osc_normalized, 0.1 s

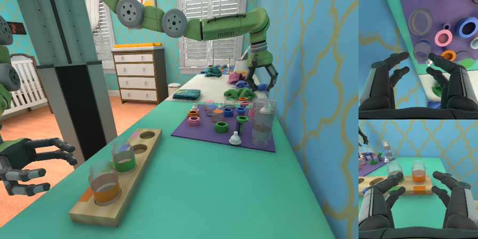R 552 20 96, 51 85 -14, 86 -52 0, 61, tips 18 -38 147, 18 38 147, -18 38 147, -18 -38 147. L 391 757 139, 10 18 -98, -85 -50 -18, 40, tips 18 28 146, 18 -28 147, -18 -28 147, -18 27 146. Base. Camera 925 160 322, -85 33 -40, 38 92 -5

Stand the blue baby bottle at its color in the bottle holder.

[0.000, 0.000, 0.000, 0.000, 0.000, 0.000, 0.04, 0.000, 0.000, 0.000, 0.000, 0.000, 0.000, 0.000, 0.000, 0.000, 0.000, 0.000, 0.000, -0.005, 0.000, -0.043, 0.000, 0.000, 0.000, 0.37, 0.000, 0.000, 0.000, 0.000, 0.000, 0.000, 0.000, 0.000, 0.000, 0.000, 0.000, 0.000, 0.000, 0.000, 0.000]
